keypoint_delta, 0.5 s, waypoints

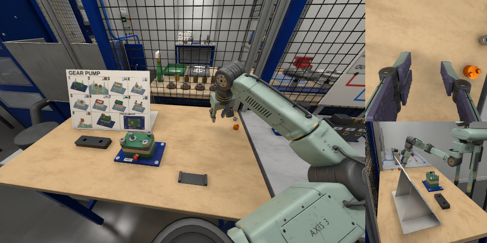R 173 356 481, 10 92 37, 97 -17 16, 39. Base. Camera 1295, 0 63 78, 100 0 0

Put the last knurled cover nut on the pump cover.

R641522614482509401475527432 B500500500
